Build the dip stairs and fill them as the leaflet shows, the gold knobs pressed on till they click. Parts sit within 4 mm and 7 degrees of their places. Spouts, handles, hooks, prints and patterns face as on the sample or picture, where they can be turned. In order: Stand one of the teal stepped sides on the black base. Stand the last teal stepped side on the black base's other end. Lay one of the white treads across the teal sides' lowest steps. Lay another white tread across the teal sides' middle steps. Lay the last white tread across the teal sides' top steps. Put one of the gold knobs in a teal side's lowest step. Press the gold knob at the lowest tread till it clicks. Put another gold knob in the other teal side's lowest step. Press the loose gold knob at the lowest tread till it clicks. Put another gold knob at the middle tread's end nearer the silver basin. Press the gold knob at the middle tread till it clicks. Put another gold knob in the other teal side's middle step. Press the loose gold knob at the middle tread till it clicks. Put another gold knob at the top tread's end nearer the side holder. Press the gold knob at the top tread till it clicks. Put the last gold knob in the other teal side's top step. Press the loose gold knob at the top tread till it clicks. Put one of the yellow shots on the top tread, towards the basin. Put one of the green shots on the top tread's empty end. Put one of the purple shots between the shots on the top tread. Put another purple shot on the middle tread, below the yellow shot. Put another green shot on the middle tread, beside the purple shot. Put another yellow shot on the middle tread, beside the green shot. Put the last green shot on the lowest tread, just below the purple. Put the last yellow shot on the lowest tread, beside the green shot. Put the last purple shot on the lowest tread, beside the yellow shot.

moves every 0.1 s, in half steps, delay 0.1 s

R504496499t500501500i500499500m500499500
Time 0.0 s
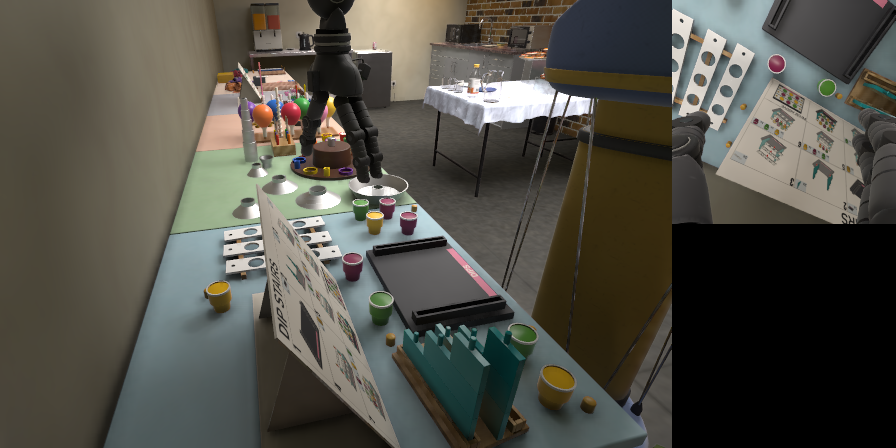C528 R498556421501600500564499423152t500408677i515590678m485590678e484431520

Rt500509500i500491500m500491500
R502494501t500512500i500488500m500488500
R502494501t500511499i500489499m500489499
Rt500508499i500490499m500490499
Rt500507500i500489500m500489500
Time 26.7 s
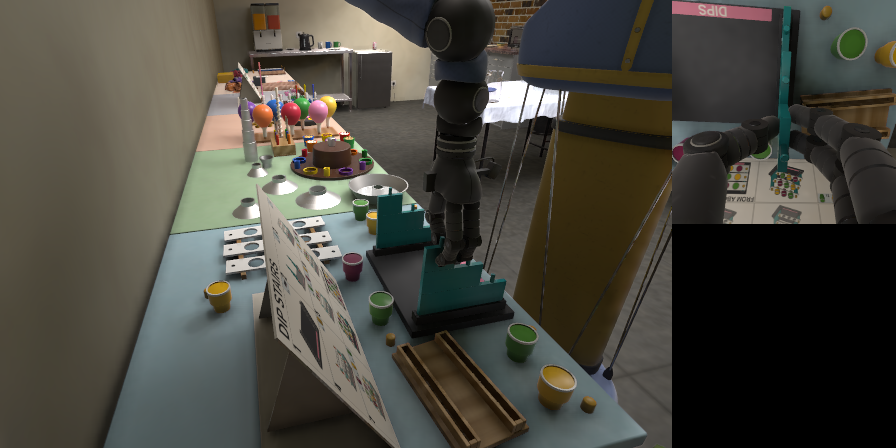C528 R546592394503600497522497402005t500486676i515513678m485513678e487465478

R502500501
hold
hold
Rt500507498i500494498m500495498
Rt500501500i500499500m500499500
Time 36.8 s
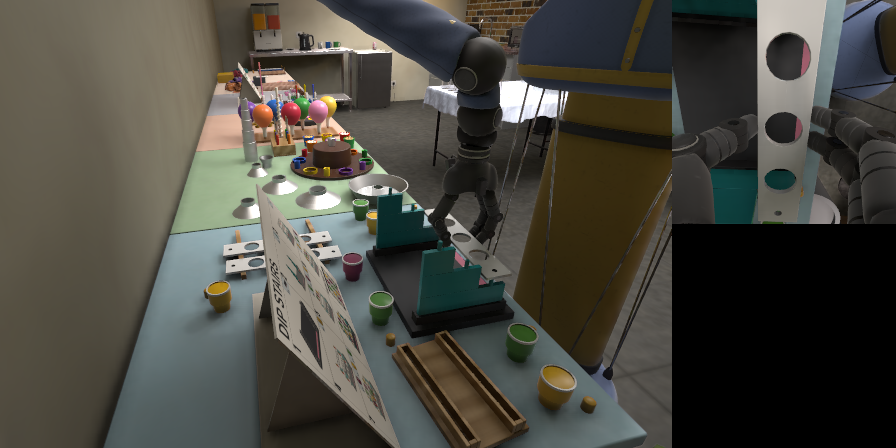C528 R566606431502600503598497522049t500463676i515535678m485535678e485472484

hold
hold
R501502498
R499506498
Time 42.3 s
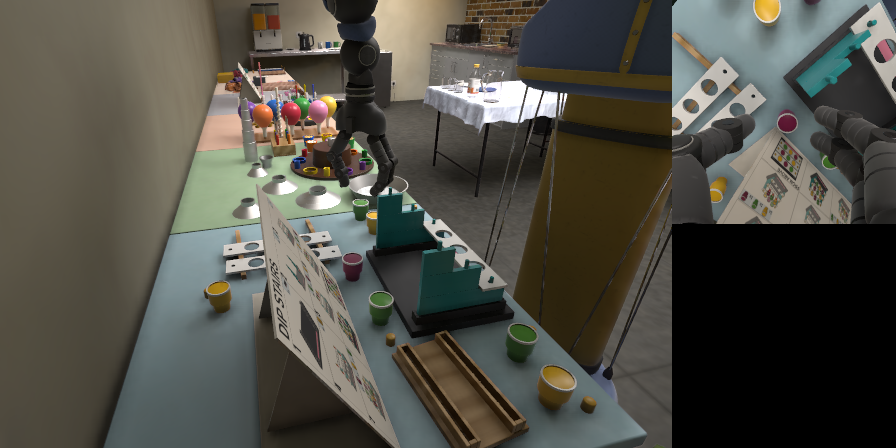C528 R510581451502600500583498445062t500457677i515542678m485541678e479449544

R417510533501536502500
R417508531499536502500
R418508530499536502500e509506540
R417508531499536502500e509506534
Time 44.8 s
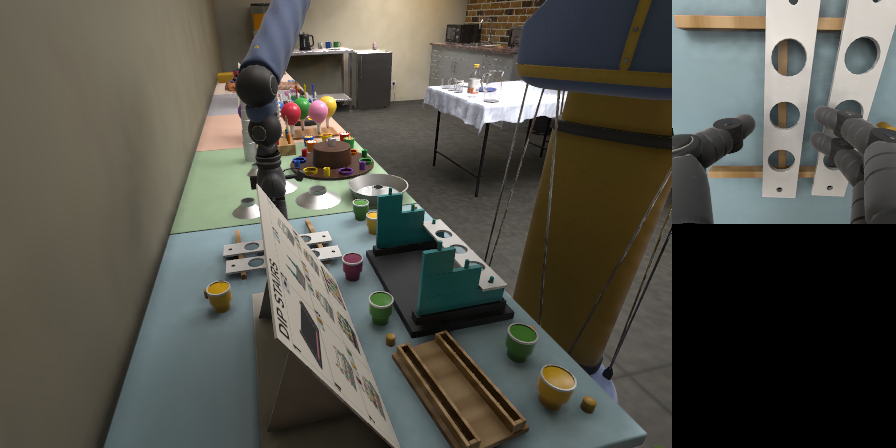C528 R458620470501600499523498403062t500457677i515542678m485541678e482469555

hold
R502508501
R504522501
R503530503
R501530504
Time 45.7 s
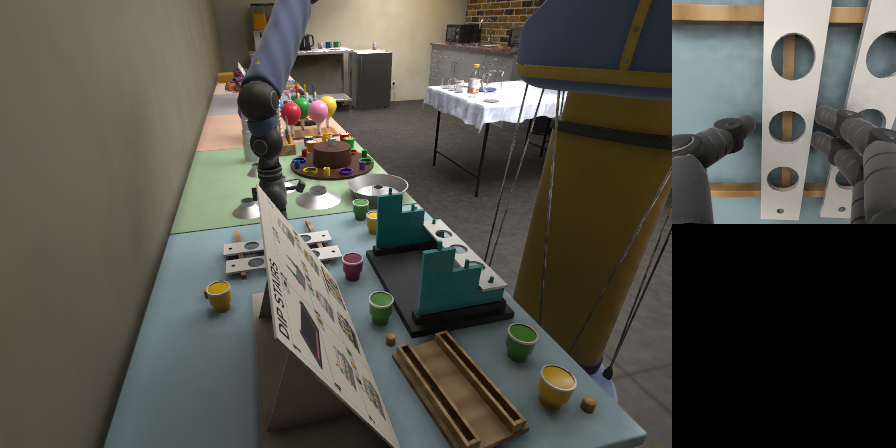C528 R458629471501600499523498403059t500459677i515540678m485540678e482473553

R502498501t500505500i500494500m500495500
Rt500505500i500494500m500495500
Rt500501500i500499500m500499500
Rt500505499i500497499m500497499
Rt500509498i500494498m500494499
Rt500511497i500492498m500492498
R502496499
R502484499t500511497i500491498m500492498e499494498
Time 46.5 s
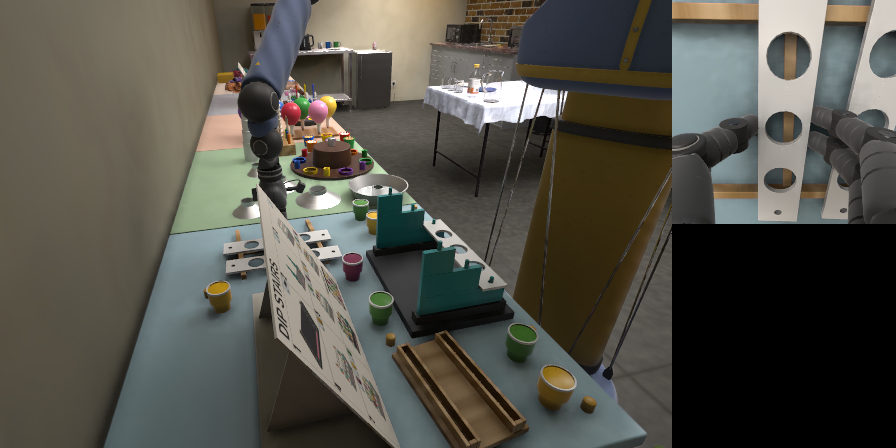C528 R457629472501600499523498403050t500464677i515536678m485536678e482474553

R502470499e499484504
R502448499e499478510
R504430501e501470519
R502404501e502454528
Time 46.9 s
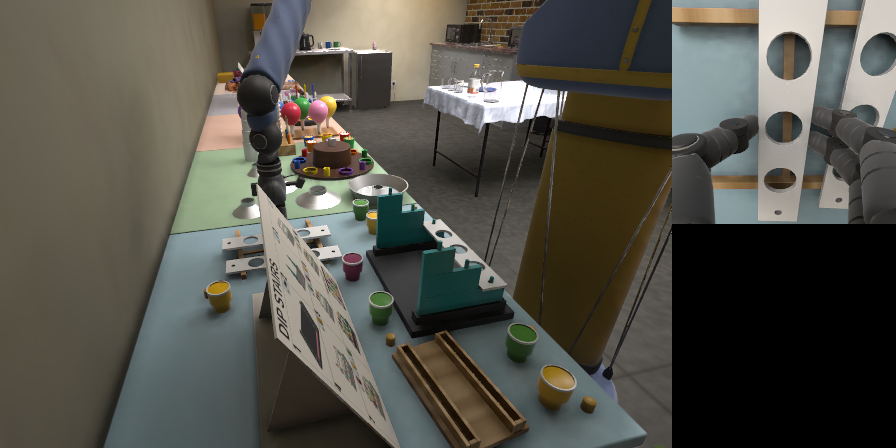C528 R458624471501600499523498403049t500464676i515536678m485536678e482471555

R504390501e503452530
R502382499e505452531
R504382499e503452524
R508382494501498498500e506454523
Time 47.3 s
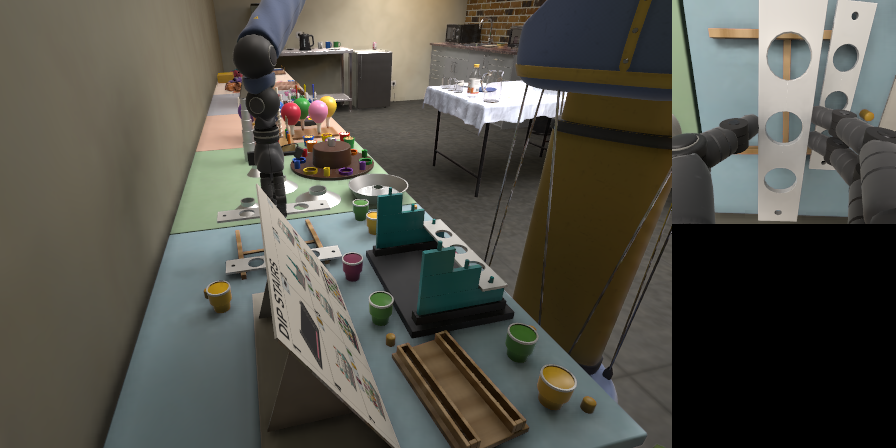C528 R458603472500600498523498403049t500464676i515536678m485535678e483460563

R517384491502492499500
R534390483502484499500e503456511
R553404476502476499500e501460498
R568428468502470499500e497470489
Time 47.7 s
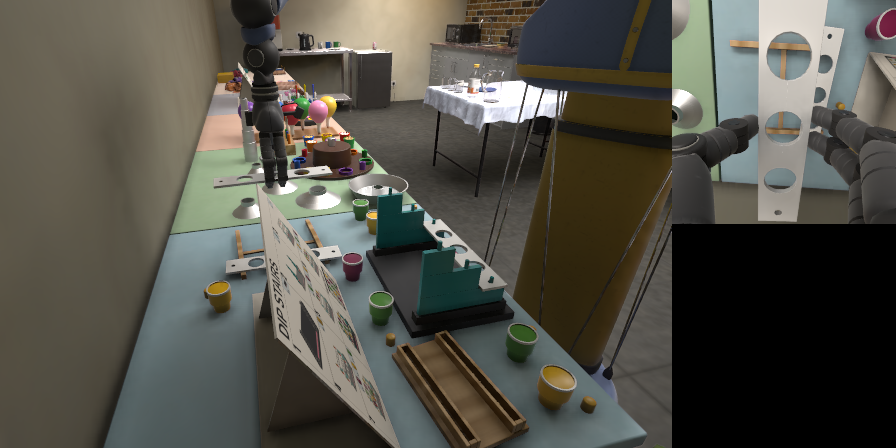C528 R461579470501600498528498404049t500464676i515536678m485535678e484450568

R578458463502464501500e494480473
R583484460502462501500
R583496460501462498500
R582506462501462498500
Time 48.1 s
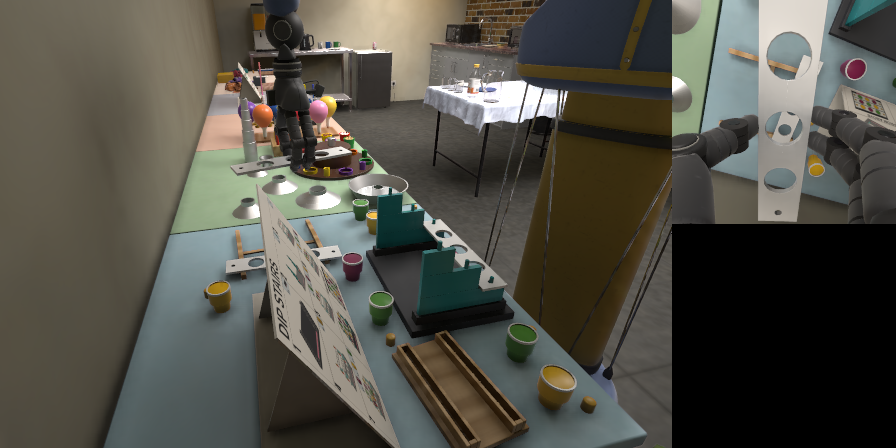C528 R476569463500600499551499414049t500464676i515536678m485535678e484445564

R580508464501462498500e490500457
R582508462501462498500
R582506462501462498500
R582506462500462500500
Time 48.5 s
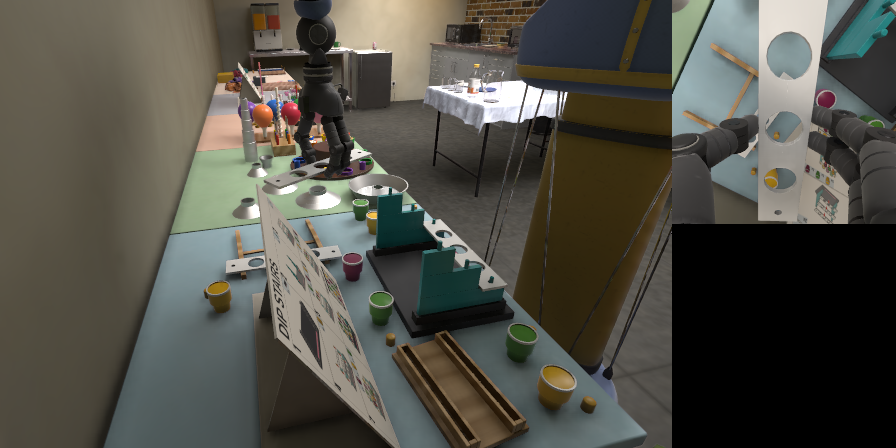C528 R492571455501600500573499431049t500464676i515536678m485535678e481445554

R581506462500462500500
R581508462501462498500e491502439
R581508462501462498500e492502435
R581506462500462500500e494508438
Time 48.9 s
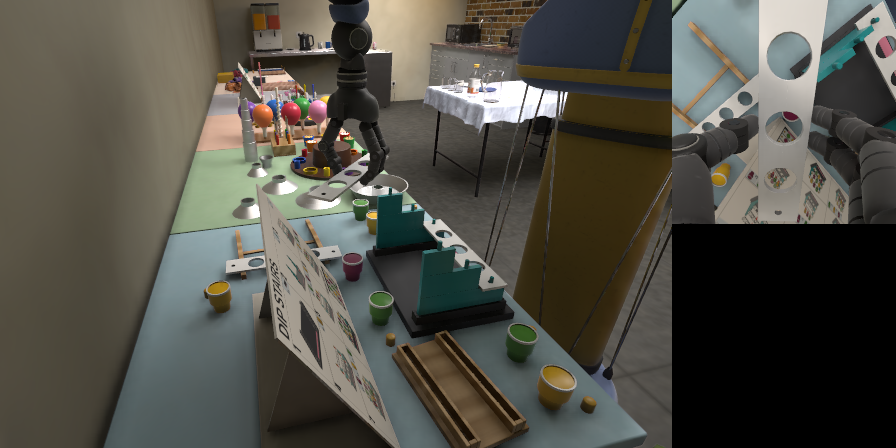C528 R509573447501600501589499454049t500464676i515536678m485535678e479446541

R582506464500462500500e496506430
R582508464501464498500
R581506462501464498500
R582510462501462498500
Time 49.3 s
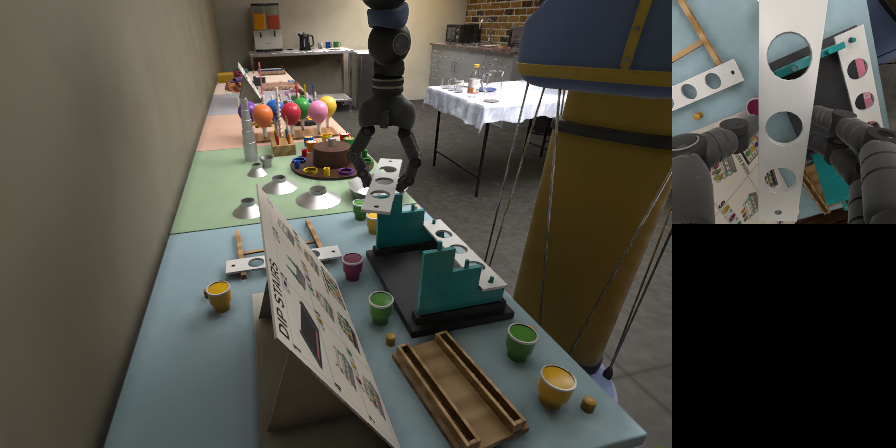C528 R526575439501600501598499480049t500464676i515536678m485535678e478446524

R581508462501462498500e504510424
R580518464501462498500e507514421
R577530467500464500500e511526422
R560552474498472499500e508546440
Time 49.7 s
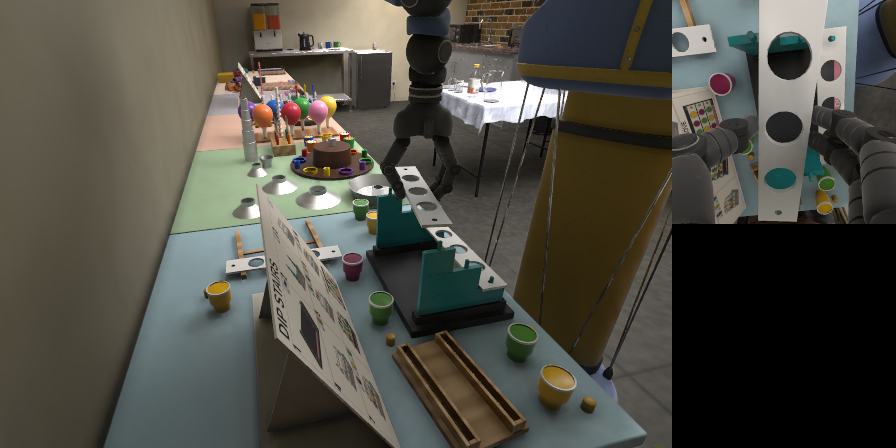C528 R544580431502600502599498511049t500464676i515536678m485535678e480450500

R539568482499482498500
R517558491
R508544500500498500500
R504516501
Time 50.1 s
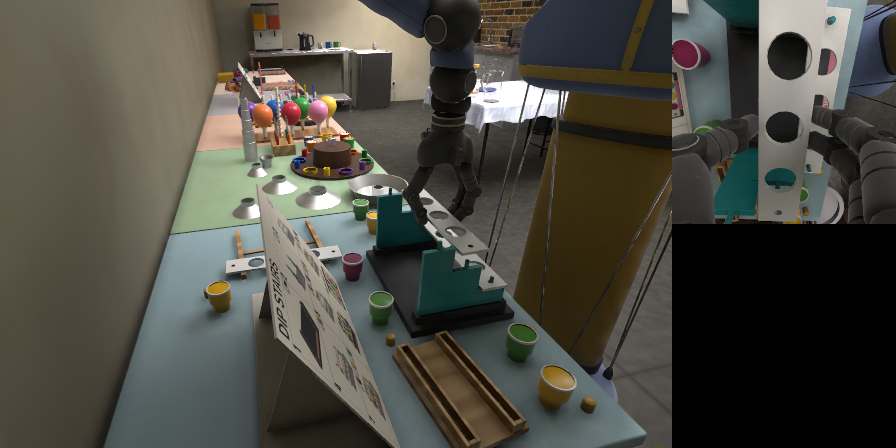C528 R551591427502600502597497523049t500464676i515536678m485536678e481459494

R504502501
hold
hold
R501502498
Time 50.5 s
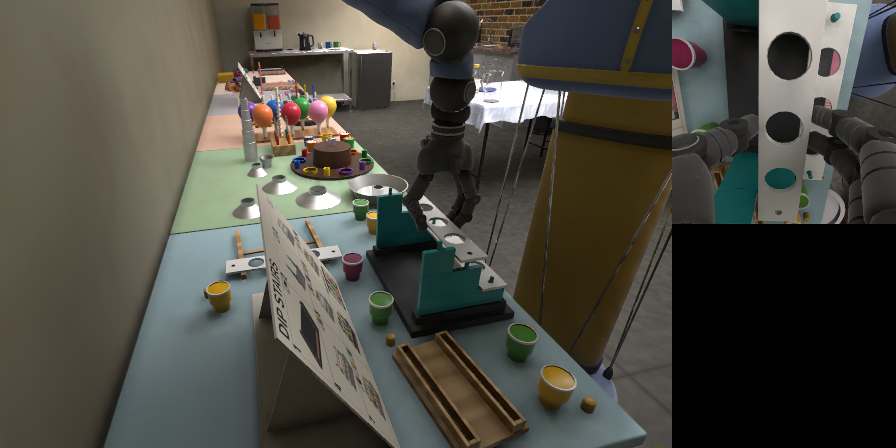C528 R551594428502600502597498523049t500464676i515536678m485536678e482461494

R497508497
R498508499
R502504501
R504504499
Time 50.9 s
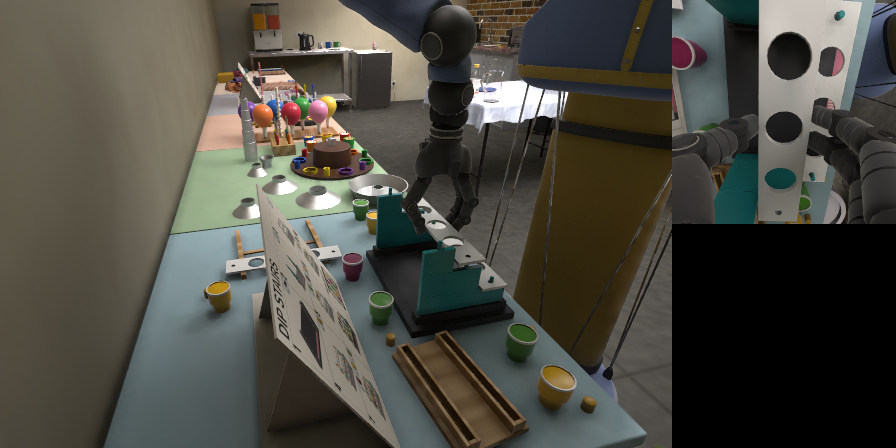C528 R550595427502600502597498523049t500464676i515536678m485536678e482462494

R504504499
R504504499
R504504501
R504508501
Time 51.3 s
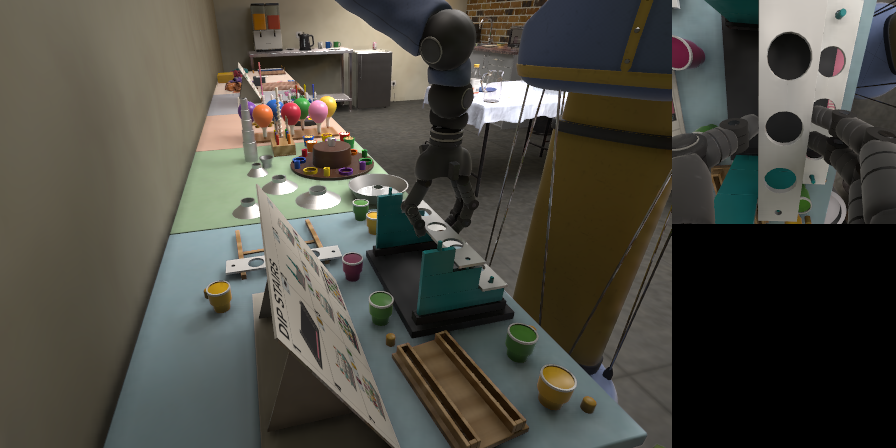C528 R550597427502600502597498523049t500464676i515536678m485536678e482463494

R502512501e499504504
R502514499
R502512499
hold
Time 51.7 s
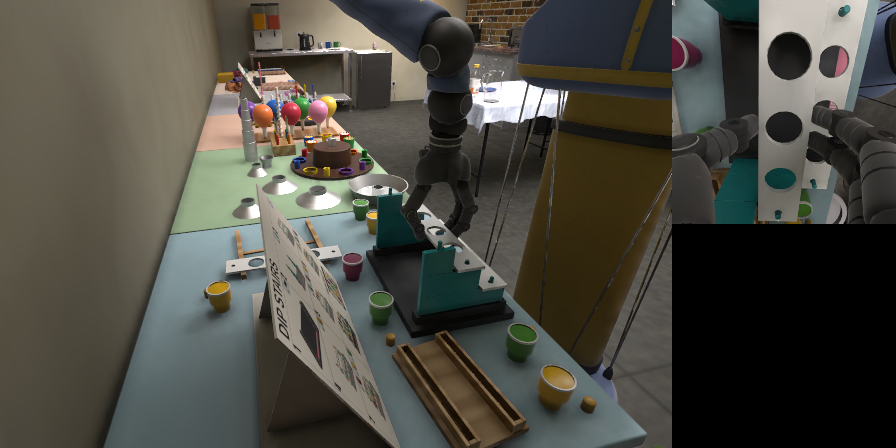C528 R550599427502600502597498523049t500464676i515536678m485536678e482464493

R502500501
hold
hold
hold
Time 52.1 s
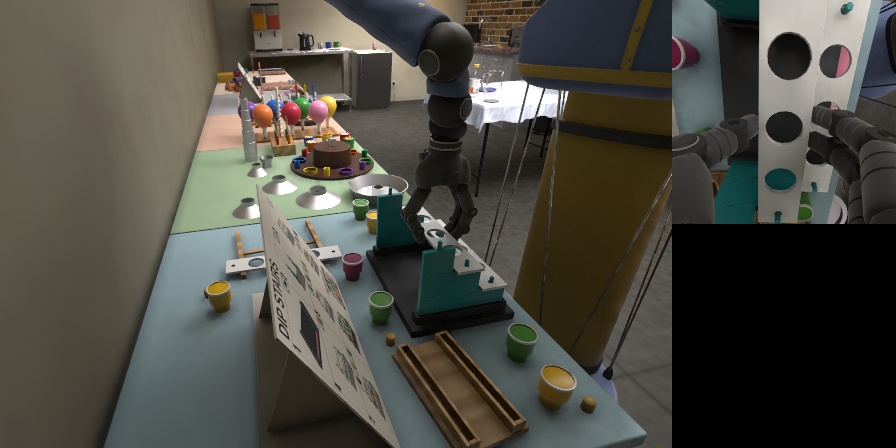C528 R550601427502600502597498523049t500464676i515536678m485535678e482465493

hold
R502498501
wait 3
Rt500505499i500495499m500496499
Rt500500501i500499500m500499500
Rt500499500i500502500m500501500
Rt500498500i500503500m500503500
Rt500497499i500504500m500504500
Rt500495500i500504500m500505500
Rt500496500m500503500
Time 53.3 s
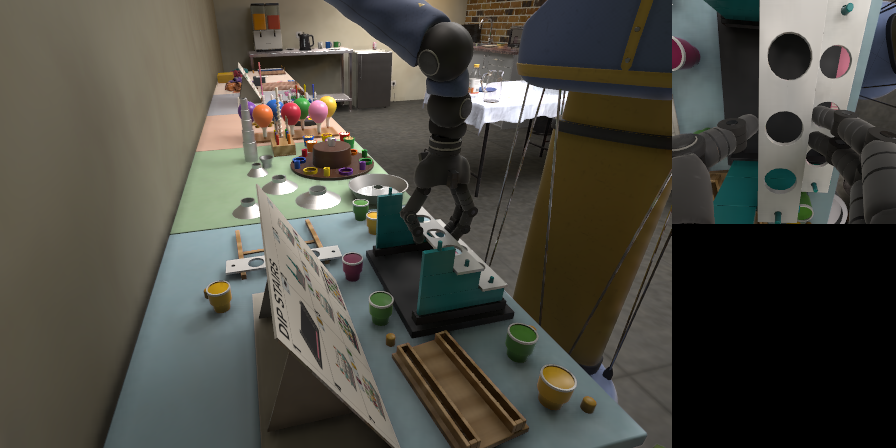C528 R550601427502600502597498523055t500461677i515538678m485538678e482465494

hold
R504494499
R504484499
R502468499
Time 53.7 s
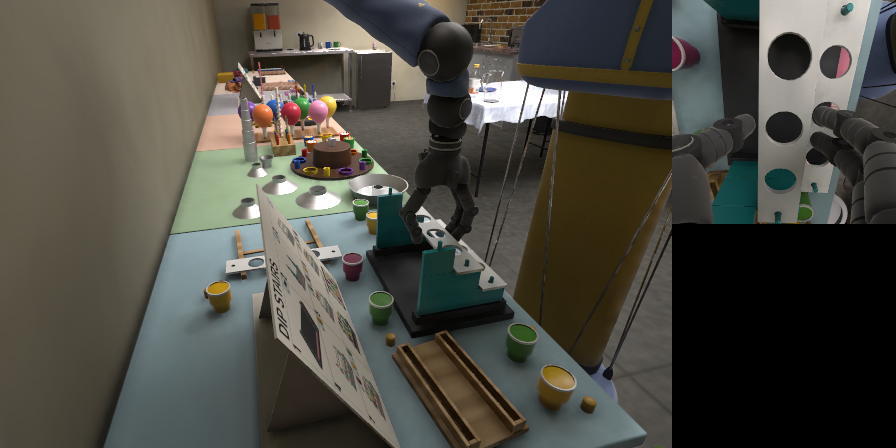C528 R550600427502600502597498523061t500457677i515541678m485541678e482465494

R500444500
R498422501500498500500
R486404504500490500500e493428529
R470400510500482500500e493418544
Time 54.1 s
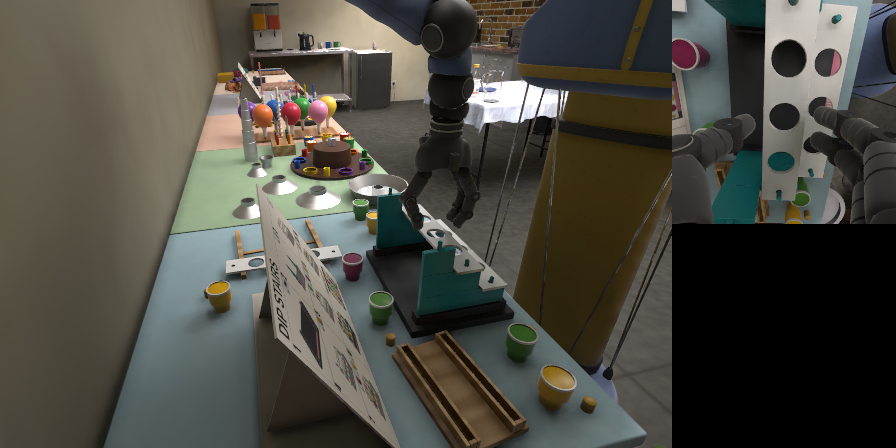C528 R550590427502600502597498523061t500457677i515541678m485541678e481458496

R450422514500474500500
R437456516502466501500
R430490518502462499500
R428506518500462500500
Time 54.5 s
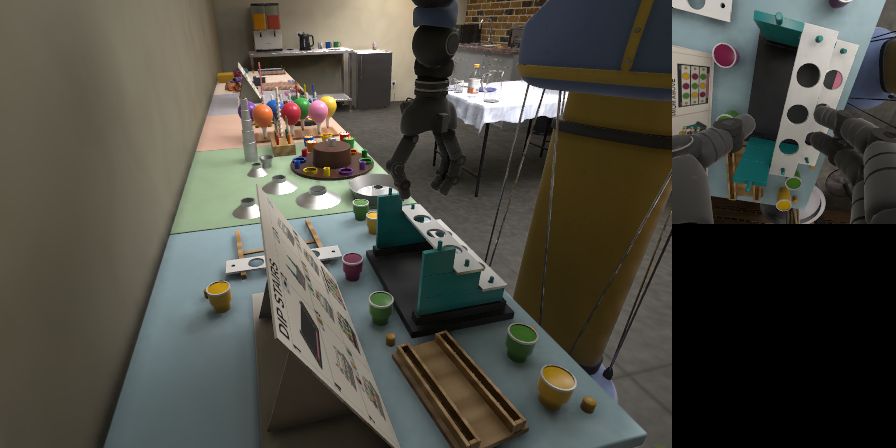C528 R538574431502600502590498544061t500457677i515541678m485541678e479444510

R429514520500462500500
R429514520500462500500e496496553
R430514518499462502500
R432514519499462502500
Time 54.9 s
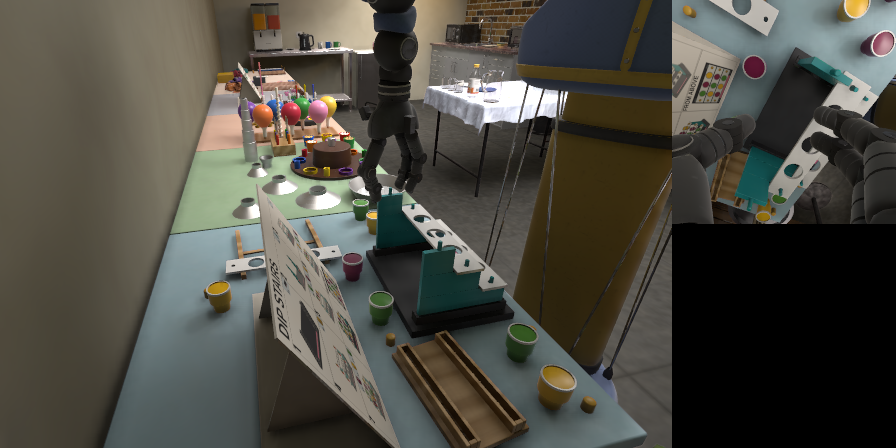C528 R524577434502600502577497564061t500457677i515541678m485541678e479444518

R432516519500462500500
R428514518500462500500
R429514520499462502500
R429516520499462502500
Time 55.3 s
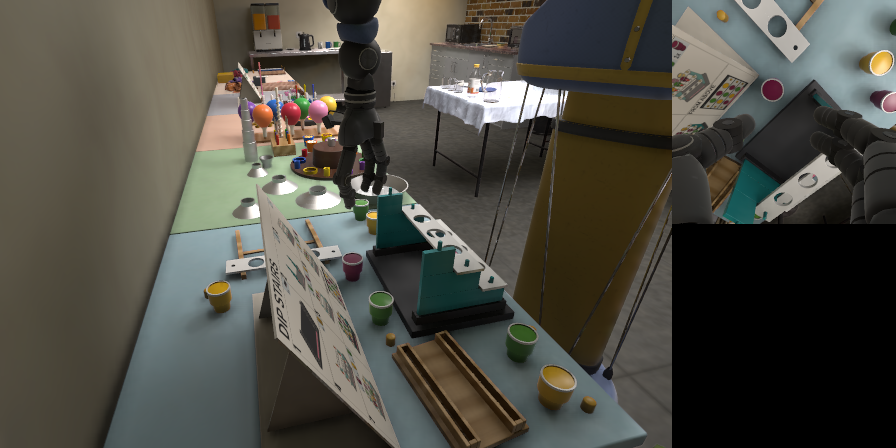C528 R509581438502600502556497583061t500457677i515541678m485541678e478444527

R430514518499462502500e501500532
R432514519498462501500e502496528
R432514519500462500500e501508525
R430514518500462500500e500528535
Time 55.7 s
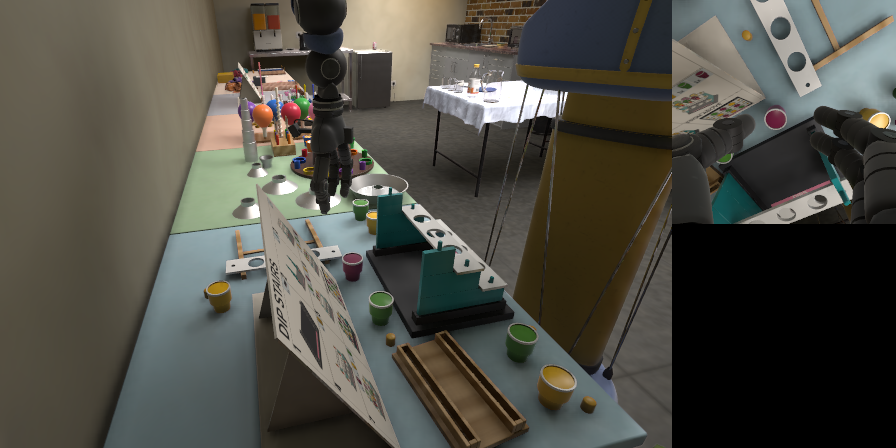C528 R493585442502600502530498595061t500457677i515541678m485541678e479444533

R429520520499462502500e501532532
R432524519499462502500
R433540520500464500500
R437556514500466500500e498542501
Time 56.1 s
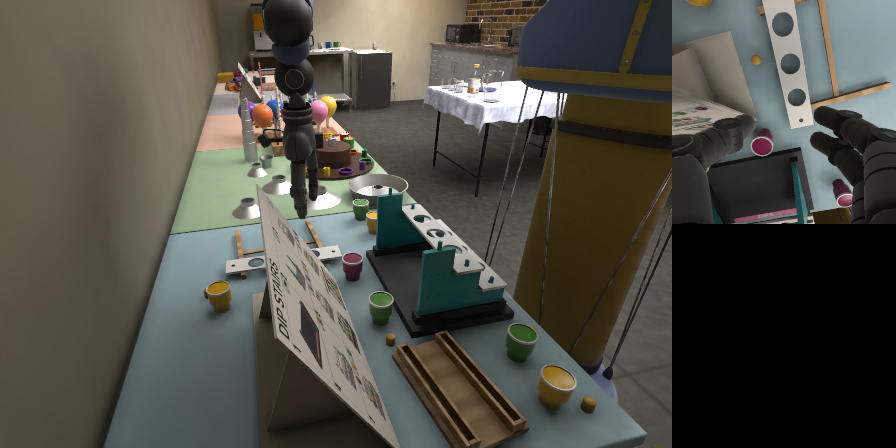C528 R478590447501600502503498600061t500457677i515541678m485541678e479448538

R452576515499472502500e498566499
R465586510499480502500
R479590508499488502500
R489586503499492502500
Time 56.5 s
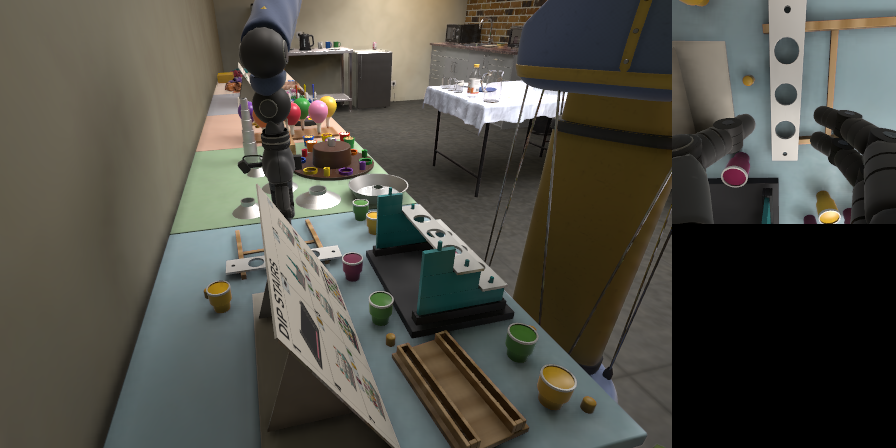C528 R466605450502600502482498598061t500457677i515541678m485541678e478458537

R498566501
R502542501
R502518501
hold
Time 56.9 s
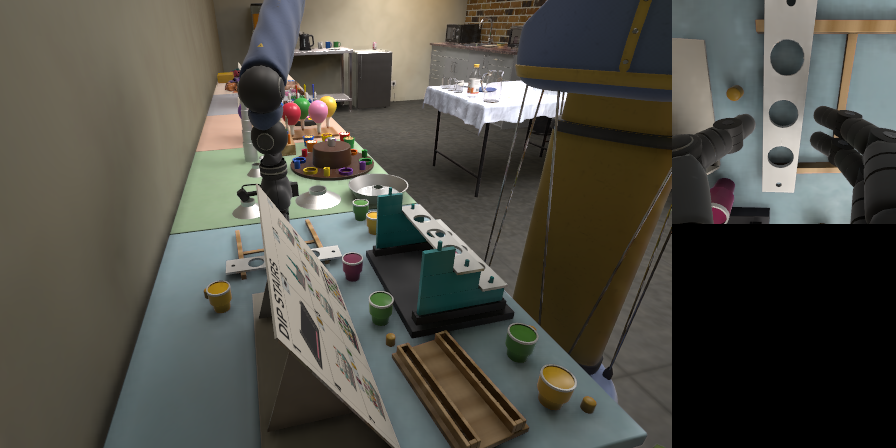C528 R464619450502600502478498598061t500457677i515541678m485541678e479466533

hold
hold
R502506499499500502500
R502516499
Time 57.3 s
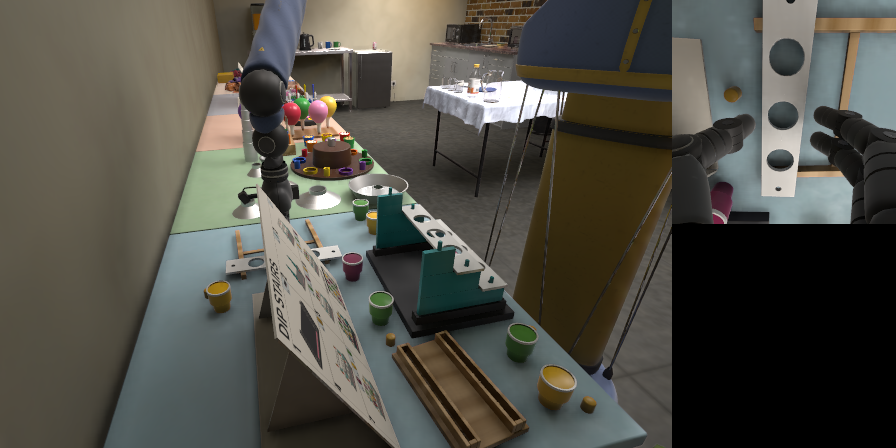C528 R464620450501600502479498598061t500457677i515541678m485541678e479467533

R504526501
R504530501
R504528499
R502520499t500504500i500496500m500496500
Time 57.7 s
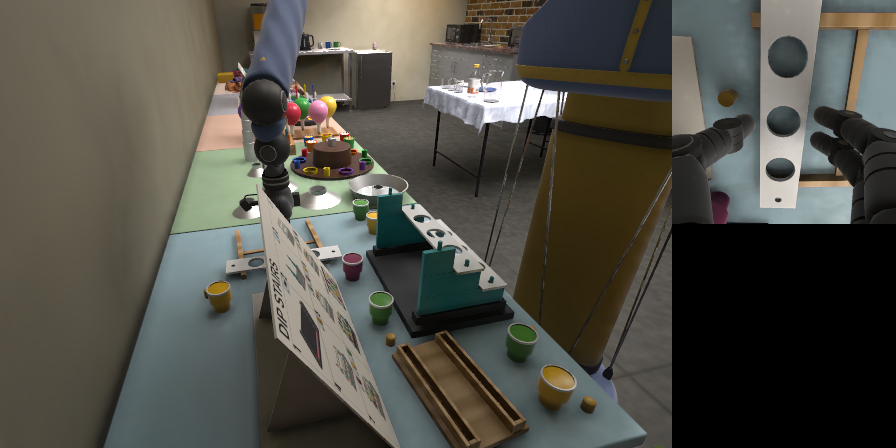C528 R464626450501600502479498598061t500457677i515541678m485541678e479470531

R502510499t500505500i500495500m500495500
Rt500505500i500495500
Rt500505500i500495500m500495500
Rt500505500i500495500m500495500
